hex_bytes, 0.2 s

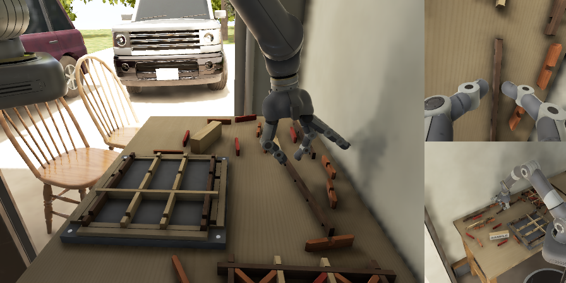R 191 329 587, 17 98 1, 98 -17 7, 18, tips 0 -22 176, 30 125 157, 0 19 178, -30 125 157. Base. Camera 396, -1 44 90, 100 3 0

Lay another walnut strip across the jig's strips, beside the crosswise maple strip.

6F58017F8800800800E1B800800800800800800800800800800800800800800800
